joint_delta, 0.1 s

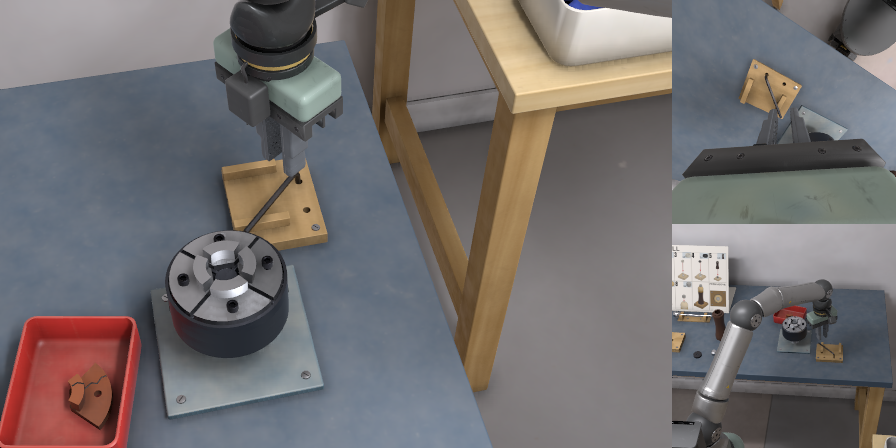R joints 27 38 -15 74 8 69 -73, 528 -366 116, -2 -2 -100, -53 85 -1, 18. Torso joints 469. Camera 638 255 768, -16 -62 -77, -97 24 1

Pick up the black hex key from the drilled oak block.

R530533500492501473387500
